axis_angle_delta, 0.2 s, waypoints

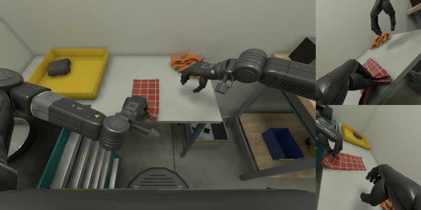R 447 -132 113, 13 16 -98, 63 75 21, 41, tips 16 19 125, 21 75 125, 4 75 125, -12 75 122, -27 77 110. L 366 59 47, 34 -8 -94, -91 23 -35, 0, tips 15 -41 126, 23 -52 126, 3 -49 126, -13 -47 122, -28 -49 109. Base. Head 0 55. Camera 72 -1 528, 56 0 -83, 0 -100 0

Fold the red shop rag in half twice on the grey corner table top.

right position: 0.0 0.0 -0.1; rotation: 0.22 0.97 0.09 0.1; thumb: 0.0 0.0 0.0; middle: 0.0 0.0 0.0; ring: 0.0 0.0 0.0; little: 0.0 0.0 0.0
left position: 4.0 0.0 3.5; rotation: 0.26 0.93 -0.25 5.9; thumb: 0.4 -3.5 -1.6; index: -0.5 2.0 -0.9; middle: 0.2 0.8 -0.5; little: 0.0 0.0 0.0
base: 0.0 0.0 0.0
